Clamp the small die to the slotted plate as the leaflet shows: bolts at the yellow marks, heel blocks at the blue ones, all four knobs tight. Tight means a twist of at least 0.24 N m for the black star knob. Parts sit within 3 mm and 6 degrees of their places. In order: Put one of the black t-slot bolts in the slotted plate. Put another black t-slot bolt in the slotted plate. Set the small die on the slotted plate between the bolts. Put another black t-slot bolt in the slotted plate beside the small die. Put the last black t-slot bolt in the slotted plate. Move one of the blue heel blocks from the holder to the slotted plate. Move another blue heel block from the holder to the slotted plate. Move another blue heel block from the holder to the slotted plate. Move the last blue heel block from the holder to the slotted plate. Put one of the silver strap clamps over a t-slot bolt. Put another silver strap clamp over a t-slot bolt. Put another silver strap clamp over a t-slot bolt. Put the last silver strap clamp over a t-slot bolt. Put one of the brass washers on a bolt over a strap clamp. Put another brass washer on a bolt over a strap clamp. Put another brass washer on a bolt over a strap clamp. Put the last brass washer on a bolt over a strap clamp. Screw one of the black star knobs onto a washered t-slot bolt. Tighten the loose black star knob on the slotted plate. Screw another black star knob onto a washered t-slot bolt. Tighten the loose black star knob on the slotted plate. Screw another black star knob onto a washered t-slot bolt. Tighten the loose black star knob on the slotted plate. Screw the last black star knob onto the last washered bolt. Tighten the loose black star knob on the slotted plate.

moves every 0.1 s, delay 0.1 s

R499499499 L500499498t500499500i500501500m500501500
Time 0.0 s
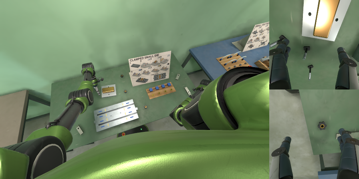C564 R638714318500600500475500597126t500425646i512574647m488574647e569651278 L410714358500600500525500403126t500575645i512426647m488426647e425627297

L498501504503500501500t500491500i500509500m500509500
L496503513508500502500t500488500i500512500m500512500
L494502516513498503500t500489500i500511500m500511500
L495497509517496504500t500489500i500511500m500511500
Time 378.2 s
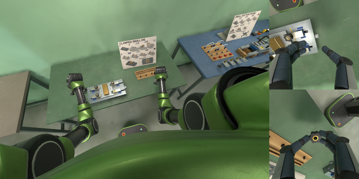C564 R551713374496599487469487406023t500480645i512520646m488519646e550653278 L381697340501600500400501504042t500530645i512471646m488471647e431650259

R423490482500478500500
R423490482500477500500
R423491482500477501500
R423491482500477501500
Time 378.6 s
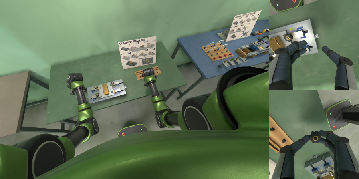C564 R524709368501599487496487401023t500480645i512520646m488519646e546654274 L381697340501600500400501504042t500530645i512471646m488471647e431650260

R423491482499478501500
R423490482499479501500
R423490482499479501500
R423490483500480501500
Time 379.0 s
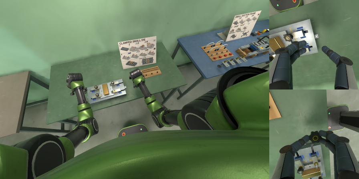C564 R497706362504599487522487403023t500480645i512520646m488519646e541653276 L381697340501600500400501504042t500530645i512471646m488471647e431650260

R424490482500481501500
R424491482500482501500
R424493482500483501500
R426497483500484501500
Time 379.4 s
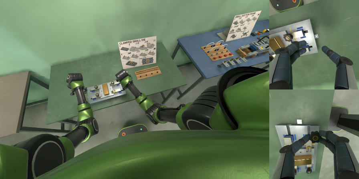C564 R470703356507599489544487411023t500480645i512520646m488519646e532651281 L381697340501600500400501504042t500530645i512471646m488471647e431650260

R432502484500486501500
R449510487500490501500
R468515491500493501500
R486513495
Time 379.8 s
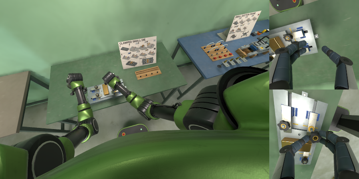C564 R448705351509599490558486419023t500480645i512520646m488519646e520646286 L381697340501600500400501504042t500530645i512471646m488471647e432650259

R496506498
Rt500505499i500495499m500496499
hold
hold
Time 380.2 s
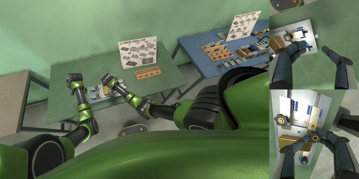C564 R445707350508599490559487421023t500479645i512520646m488519646e517645287 L381697340501600500400501504042t500530645i512471646m488471647e432650259

Rt500506498
hold
hold
R502500500
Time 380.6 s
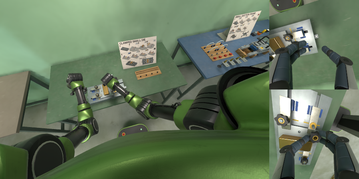C564 R445707350508599490559487421023t500479645i512520647m488519646e518645287 L381697340501600500400501504042t500530645i512471646m488471647e432650259

hold
hold
R502499499
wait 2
R504499501
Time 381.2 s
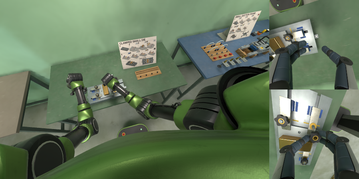C564 R445708350508599490559487421023t500479645i512520647m488519646e518645287 L381697340501600500400501504042t500530645i512471646m488471647e432650259

R507500503
R509501504
R509502505
R508503504
